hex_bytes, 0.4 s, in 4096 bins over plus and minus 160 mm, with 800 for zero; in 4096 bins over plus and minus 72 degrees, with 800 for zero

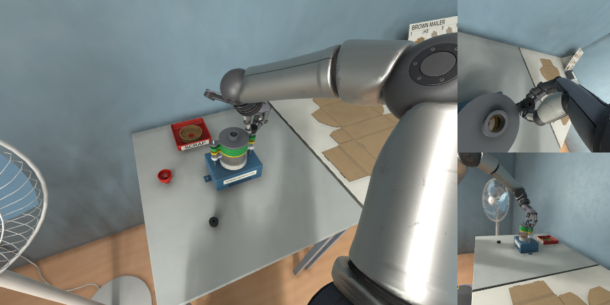R 70 406 467, 0 100 0, 65 0 76, 19, tips 13 22 104, 20 53 105, 5 53 105, -8 36 47. Base. Head -22 48. Camera 580, 0 74 67, 100 0 0

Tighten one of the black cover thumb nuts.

8047FC8027FD805CFAF377FC8127FB80080080080280C80A800800800800800800800800
